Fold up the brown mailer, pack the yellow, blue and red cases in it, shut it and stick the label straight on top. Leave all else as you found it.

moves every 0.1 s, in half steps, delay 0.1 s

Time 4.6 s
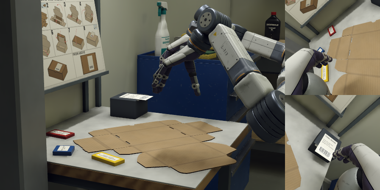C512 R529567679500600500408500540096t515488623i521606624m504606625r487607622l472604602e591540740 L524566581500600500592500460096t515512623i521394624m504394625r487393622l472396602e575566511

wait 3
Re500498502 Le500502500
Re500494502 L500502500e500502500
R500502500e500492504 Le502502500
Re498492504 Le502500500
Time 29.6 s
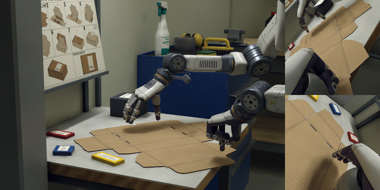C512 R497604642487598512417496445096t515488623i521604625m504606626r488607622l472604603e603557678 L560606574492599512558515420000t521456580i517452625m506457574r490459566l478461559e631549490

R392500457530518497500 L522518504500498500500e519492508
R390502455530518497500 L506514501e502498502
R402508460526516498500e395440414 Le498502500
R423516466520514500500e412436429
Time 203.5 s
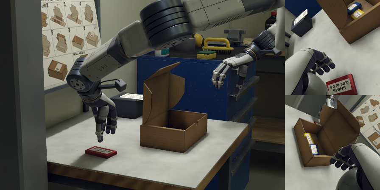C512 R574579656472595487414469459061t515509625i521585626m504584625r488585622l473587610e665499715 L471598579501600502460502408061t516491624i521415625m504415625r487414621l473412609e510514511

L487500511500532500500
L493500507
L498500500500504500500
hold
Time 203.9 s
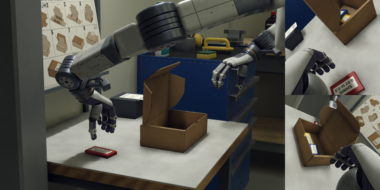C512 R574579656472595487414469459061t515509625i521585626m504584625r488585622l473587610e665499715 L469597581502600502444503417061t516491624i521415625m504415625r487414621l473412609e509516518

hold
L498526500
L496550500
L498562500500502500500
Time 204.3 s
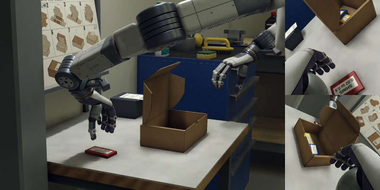C512 R574579656472595487414469459061t515509625i521585626m504584625r488585622l473587610e665499715 L468598581502600502444503417061t516491624i521415625m504415625r487414621l473412609e509516518

L496552500
L498544498e505522534
L500536498
L500522500
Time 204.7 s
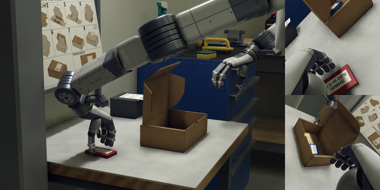C512 R574579656472595487414469459061t515509625i521585626m504584625r488585622l473587610e665499715 L468610581502600502443503418061t516491624i521415625m504415625r487414621l473412609e511524527

hold
Lt499500500
Lt499494500i500506500m500506500r500506500l500506500
Lt499487500i500512500m500512500r500512500l500512500
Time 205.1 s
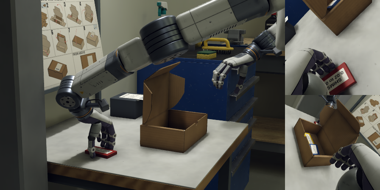C512 R574579656472595487414469459061t515509625i521585626m504584625r488585622l473587610e665499715 L468611581501600502444502417062t516492624i521415625m504415625r487414621l473412609e511524528

Li500512500m500512500r500512500
Lt499488500i500505500m500505500r500505500l499503500
Lt500499500r500505500l500505500
Lt500495499i500502499r501500500
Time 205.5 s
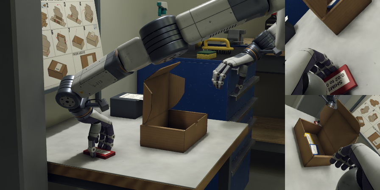C512 R574579656472595487414469459061t515509625i521585626m504584625r488585622l473587610e665500715 L468611581501600502444502417047t515487625i521425626m504425626r487425621l473423609e511524528

Lt500490499i499505499m500502499r500501500
Lt500487499m500503499r500501500
Lt500488499r500501500
Lt500487499i500506500m500504500l499502500
Lt500487499r500501500
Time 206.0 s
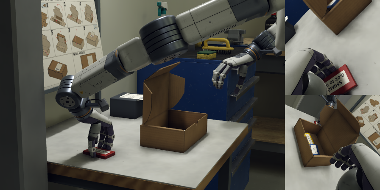C512 R574579656472595487414469459061t515509625i521585626m504584625r488585622l473587610e665499715 L468611581501600502444502417046t515487624i521426626m504426626r487426622l472429609e511524528

hold
Lt500486499i500507499m500504499l500501500
hold
L502488500
L502458502
L502430500500498500500
L512420495500494500500
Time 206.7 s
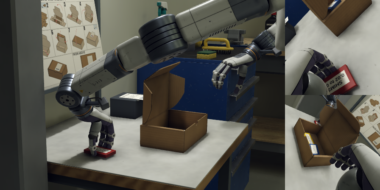C512 R574579656472595487414469459061t515509625i521585626m504584625r488585622l473587610e665500715 L468609581502600502443502418045t515487625i521426626m504426626r487426622l472430609e511522525

L533432485500486500500e501446412
L560450475500474500500e517448386
L583464465500466500500e532452373
L597468462502460500500e544454374
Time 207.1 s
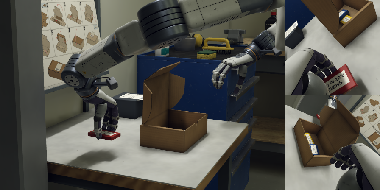C512 R574579656472595487414469459061t515509625i521585626m504584625r488585622l473587610e665499715 L474596579501600501451501413045t515487625i521426626m504426626r487426622l472430609e511512508

L601466461502458500500e549452386
L597468466502458498500e552452399
L588474473502460498500
L571484486502458498500
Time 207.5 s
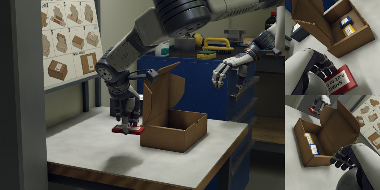C512 R574579655472595487414469459061t515509625i521585626m504584625r488585622l473587610e665500715 L492589571500600502477502403045t515487625i521426626m504426626r487426622l472430609e519503486

L554494497500458498500
L545500504500460498500
L543500506500460498500e518502480
L545498504500460500500e526518476
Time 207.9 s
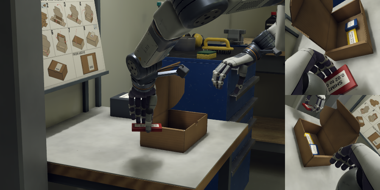C512 R574579656472595487414469459061t515509625i521585626m504584625r488585622l473587610e665499715 L504588569500600502504502400045t515487625i521426626m504426626r487426622l472430609e525498478

L544498502500458500500
L544498502500458500500
L542500502500456500500
L541500505500456500500
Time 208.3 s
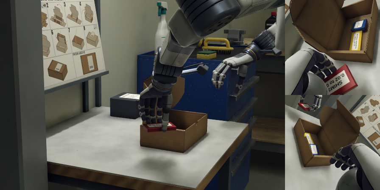C512 R574579656472595487414469459061t515509625i521585626m504584625r488585622l473587610e665499715 L514587570500600502534502406045t515487625i521426626m504426626r487426622l472430609e531504472

L539500509500458502500
L536500523500458502500
L529500538502458502500
L523502554502458500500
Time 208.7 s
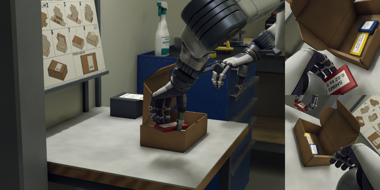C512 R574579656472595487414469459061t515509625i521585626m504584625r488585622l473587610e665499715 L520587572499600501556502417045t515487625i521426626m504426626r487426622l472430609e532509473

L519504561500458500500
L520504567500458500500e461574592
L519504565500458500500
L520504567500458500500
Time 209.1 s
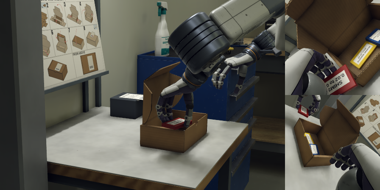C512 R574579656472595487414469459061t515509625i521585626m504584625r488585622l473587610e665499715 L525588583498600502577503437045t515487625i521426626m504426626r487426622l472430609e526523486

L518506571498462500500
L507508588498476500500e484558618
L494516597e485540612
L485538580e495528579
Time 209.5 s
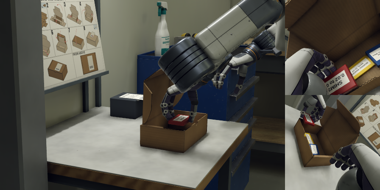C512 R574579656472595487414469459061t515509625i521585626m504584625r488585622l473587610e665499715 L528589597498600501590502457045t515487625i521426626m504426626r487426622l472430609e522536507

L482562550e508526546
L482576522e514524519
L487572507e515520507
L492560501e512516503
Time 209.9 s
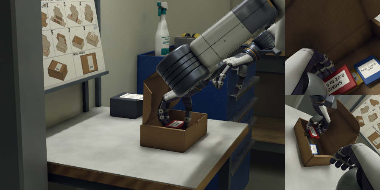C512 R574579656472595487414469459061t515509625i521585626m504584625r488585622l473587610e665500715 L524601609498600501591502458045t515487625i521426626m504426626r487426622l472430609e523542519

L498542500
L500522500
hold
hold
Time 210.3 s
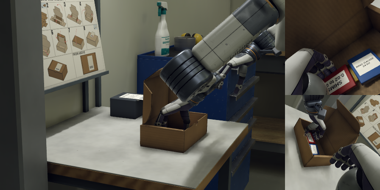C512 R574579656472595487414469459061t515509625i521585626m504584625r488585622l473587610e665499715 L523608609498600501591502458045t515487625i521426626m504426625r487426622l472430609e525544519

hold
L500500500
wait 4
L500500500
hold
hold
hold
Lt500492499i500504499m500502499
Lt500499500i500501500m500501500r500501500
Lt500502500i500498500m500498500r500498500l500498500
Lt500504500i500496500m500496500r500496500l500496500
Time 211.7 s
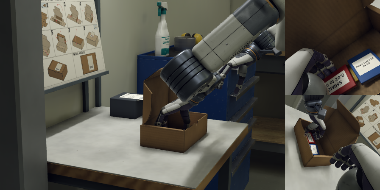C512 R574579656472595487414469459061t515509625i521585626m504584625r488585622l473587610e665499715 L524607609498600501591502458047t515488625i521425626m504425626r487426622l472430609e525544519

Lt500505500i500491500m500492500r500491500l500490500
Ll500487500
Lt500499500i500496500
hold
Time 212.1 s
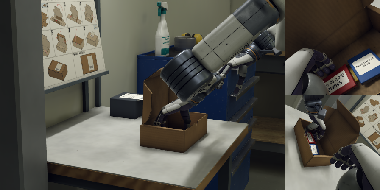C512 R574579656472595487414469459061t515509625i521585626m504584625r488585622l473587610e665499715 L524608609498600501591502458060t515492625i521417626m504418626r487418622l472418610e525544519

L502488500
L504456498t500498500
L508426495
L515410493e482474498
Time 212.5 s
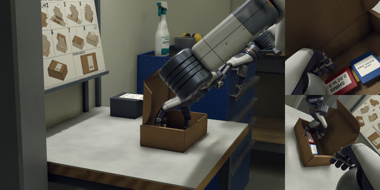C512 R574579656472595487414469459061t515509625i521585626m504584625r488585622l473587610e665499715 L524600609498600501591502458057t515489625i521417626m504417626r487417622l472415609e523542518

L517422491e484478499
L512452495e488486503
hold
hold
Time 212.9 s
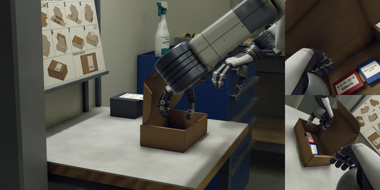C512 R574579656472595487414469459061t515509625i521585626m504584625r488585622l473587610e665500715 L527590608498600501591502458056t515489625i521417626m504417626r487417622l472415609e521539518

hold
R485496507500498496500 L505498484500510502500t500502500i500498500m500498500r500498500l500498500
R469490513501496494500 L507496469500520502500
R457484518503494494500 L510496457502526502500
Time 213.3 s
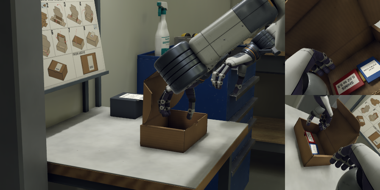C512 R572578657473595487414470459061t515509625i521585626m504584625r488585622l473587610e665500716 L527590606497600501589503454058t515489625i521417626m504417626r487416622l472414609e521539517

R453482518505494494500 L510496453502530502500
R448482520505494492500 L514496447502534502500
R444480523505492490500 L507494441502538502500
R440478523505490490500 L497494436504542502500e516430400
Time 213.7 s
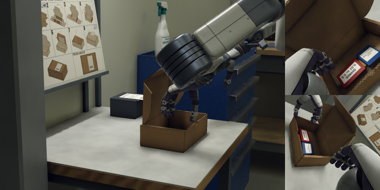C512 R563575660478597489414476454061t515509625i521585626m504584625r488585622l473587610e660503717 L529589597496600503577505437060t515490625i521416626m504416626r487415622l472413609e522533503

R438478525505490490500 L482494431504542504500e523420396
R436478523503492490500 L472492428506542503500e532412397
R438476521503494490500 L468492428506542503500
R439474513501498490500e440522505 L466492431506542503500
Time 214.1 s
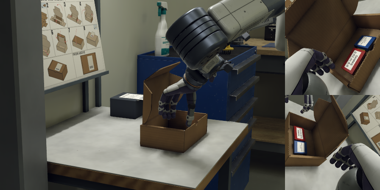C512 R550570666487599491416484448061t515509625i521585626m504584625r488585622l473587610e648510718 L525587582495600508553509416060t515490625i521416626m504416626r487415622l472413609e528515479

R440472505499504488500 L461484437506540501500
R441470495495512486500 L451472448506538501500
R449472488495516486500 L445460466504532502500
R457476488495514488500 L442454483502526502500
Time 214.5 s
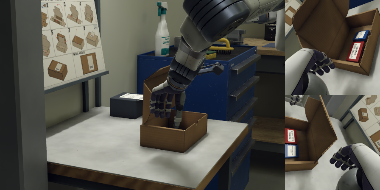C512 R539565665495599489412490453061t515509625i521585626m504584625r488585622l473587610e636514718 L516582572496599513530513406060t515490625i521416626m504416626r487415622l472413609e534501470

R463480489495512490500 L445450495500520500500
R463480491495512492500 L444448503500518498500
R455474490495514490500 L439440511498514494500
R451476486493514489500 L436434527497508490500
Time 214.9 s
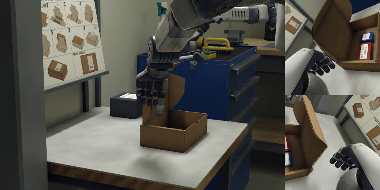C512 R533561663500599486409494460061t515509625i521585626m504584625r488585622l473587610e629516718 L507574571497599513520514403060t515490625i521416626m504416626r487415622l472413609e532493471

R450484482493512489500 L443434557495494482500
R460504481495508490500 L453442580492480477500
R476532478498502494500 L458444594490472473500
R488550477498496498500 L467462589490474477500
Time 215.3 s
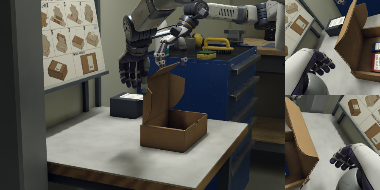C512 R524561659507598482406500467061t515509625i521585626m504584625r488585622l473587610e616520715 L495560585511599509529505405060t515490625i521416626m504416626r487415622l472413609e520486484

R496554478498490500500 L488512571495488484500
R498548482498488500500 L510566547497504492500
R498544482498486500500 L520588528500516496500
R499536484498486500500 L518570519502520498500
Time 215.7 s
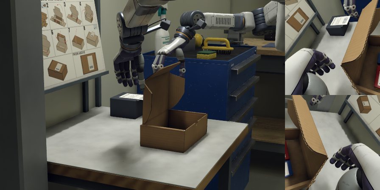C512 R523569656508598481408500461061t515509625i521585626m504584625r488585622l473587610e615524713 L495566595519598506532500405060t515490625i521416626m504416626r487415622l472413609e513486495

R499522490 L511540509502514500500
R502508496500496500500
R502500500
hold
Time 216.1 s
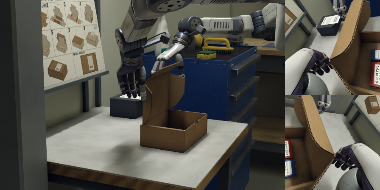C512 R523573654509598481410500456061t515509625i521585626m504584625r488585622l473587610e613526711 L497573597519598505524500403060t515490625i521416626m504416626r487415622l472413609e511492499

hold
hold
R502500482498496502500 L515502509504506500500e498502504
R505502461495492506500 L532502519508510499500e498506504
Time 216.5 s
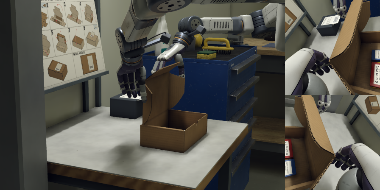C512 R523573653509598481411500455061t515509625i521585626m504584625r488585622l473587610e613526711 L498573598519598506524501403060t515490625i521416626m504416626r487415622l472413609e511492499

R512506449491492511500 L546506522514508501500e500506500
R516508450489498515500 L546508520518500502500e503510494
R516510454487500517500 L548512516520500500500e505516492
R516512454485498517500l500501500 L548512516522502500500l500499500
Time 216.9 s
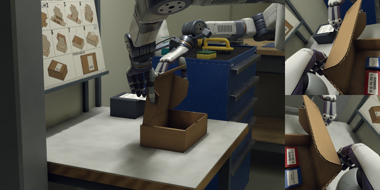C512 R525574644501597475412489453062t514508625i521585626m504584625r488585622l473587610e616529710 L506574602519597516521512403061t515492625i521415626m504416626r487415622l472413609e511494498

R523520462482494520500t501501500m500501500 L545520506528508500500
R530526473480490522500m500499500r500496500l500496500 L540526495532512497500r500504500l500504500
R531530487482482520500t501507500i500497500m500498500r500494500l500494500 L529532484526518498500t501493500i500502500m500502500r500505500l500506500
R528534494485474513500t502514500i500494500m500496500 L520534480518526497500t501489500i500504500m500503500
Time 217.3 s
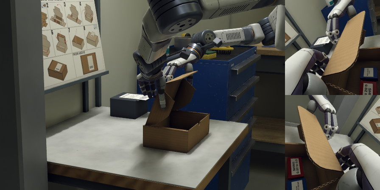C512 R529578638491593465417473451063t514507624i521585626m504584625r488583622l473585610e622532710 L513578603521593530515527405063t515493625i521415626m504416626r487417622l473415610e515503493

R520538498489466507500t502518499i500492500m500496500 L513536485512534497500t501488499i500506499m500503499
R514538503492462503500t501512499m500498499 L509538487508538495500t500493500i500507500r500502500l500502500
R512540503498460498500t499503499m500497499r500496500l500496500 L505540488502540498500m500503500r500504500l500503500
R512540505504460496500t499502500i500493500m500496500r500494500l500494500 L503540486494540499500t500496500m500503500r500505500l500504500
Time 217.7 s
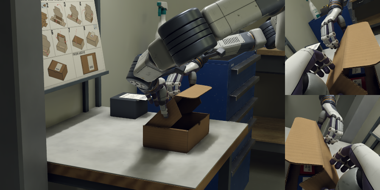C512 R533584638496590457431466436049t516517624i521582626m504580625r488579622l473582610e624535708 L516584600530590531495534406053t515486624i520417625m504419625r487420622l473419609e522519490

R513542507509464493500 L501542484488536503500t500501500i501500500m500498500r500496500l500499500
R513542511513468493500t500498500i500502499m500505500r500504500l500502500e459500493 L501542484484532505500t500507500i501496500m500495500r500492500l500493500
R509530509511480493500t500492500i500505499m500507500r500511500l500510500e472496498 L501530488488520505500
Ri500507500m500507500 Ll500494500
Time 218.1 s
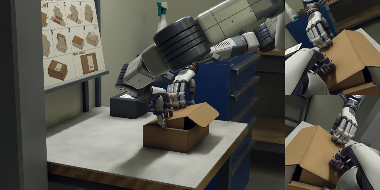C512 R536593639509592463448473419052t515515624i521581625m504581625r488579622l473581610e616538705 L517593596534593516472526408058t515488625i521416626m504416625r487416622l472415609e519523498

Ri500503500m500505501 Ll500498500
Rm500504501 Lt500501500i500501500
L500500500
R500500498 Lm501499501
R502498498502500502500 L500502500
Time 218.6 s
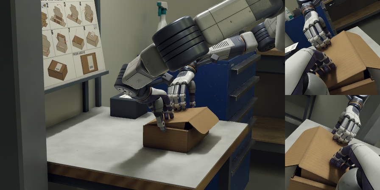C512 R537593639510593464448474419061t515510624i521584625m504586625r488585622l473587610e616538705 L517593596533593516471526408060t515491625i521416626m504415625r487415622l472413609e519523498

hold
Rm500499500
Rm500498500
hold
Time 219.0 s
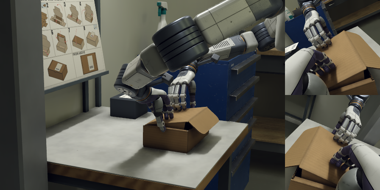C512 R537593639509593465448475419061t515510624i521584625m504586626r488585622l473587610e616537705 L517593596533593516471526408060t515491625i521416626m504415625r487415622l472413609e519523498

hold
R502490502500502500500 L504492498500496500500
R508474503500506500500 L509476491498488500500m500500501
R509462507502510498500 L507462487496484502500
R505458512506510498500 L499458488492486503500m499501500
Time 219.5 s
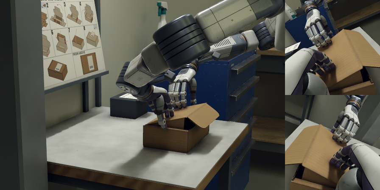C512 R538589640509593465445475420060t515509624i521584625m504585626r488585622l473587610e619535707 L518589595532593517477525406060t515491625i521416626m504415626r487415622l472413609e520520494

R499460516510508495500 L489460489490490503500
R494462521511506493500 L481462492488492503500t500502500i500498500m500499499r500498500l500499500
R477470516513500493500 L487466493489488507500t500513500i500487500m500487499r500487500l500491497
R456478506516494495500 L506470498489478511500t500517500m500484500r500483500l500489496
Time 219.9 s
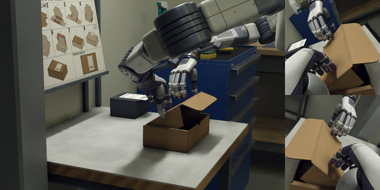C512 R537582644511595471441483421060t515509624i521584625m504585626r488585622l473587610e617530710 L515582593528595512483517403066t515494625i521412626m504412626r487412622l472411609e519514491

R439484495518488497500 L524472498491468513500i500490500l500489495e504450472
R435486491518486497500 L528474500493464515500i500493500m500494500e504450474
R433486492516484497500 L528474500495464514500e504456478
R433488494516486497500 L530474501495464514500l500500501
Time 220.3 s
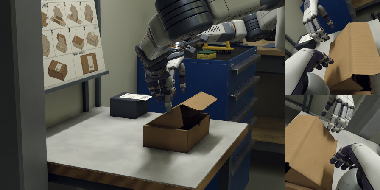C512 R525579643515597483448494415060t515509624i521584625m504585626r488585622l473587610e602528706 L519577592516598512504511401094t515508624i521399626m504399626r487398622l472400604e520505486

R437498487512490499500 L532474501495464512500
R444514477 L530474501493464515500l500500501
R451528470502498500500 L528474502493464515500l500499499
R451534468 L526474502493462515500
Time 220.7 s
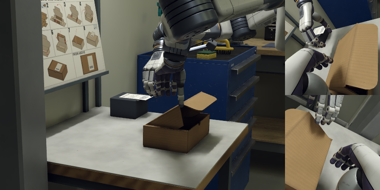C512 R514581639517598489452499412060t515509624i521584625m504585626r488585622l473587610e589529698 L525572592504599510526509404094t515508624i521398626m504399626r487398622l473401605e522507484

R455536470e456508459 L533484511501466514500l500499500
R461542469 L546498526509470515500l500501501
R474548472 L560514541519474516500
R486554473 L568522550523476516500l499500500e511606555
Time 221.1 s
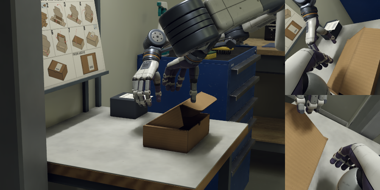C512 R506587634517598489452499412060t515509624i521584625m504585626r488585622l473587610e583530692 L531570595494599513543514411094t515508624i521399626m504399626r487398622l472400605e522513486

R492558473 L573524554528476518500l500499499e523618564
R494560472 L575524556528478518500e538624569
R494548480 L560520543523482514500l500498499e539598555
R497526490 Le524552528
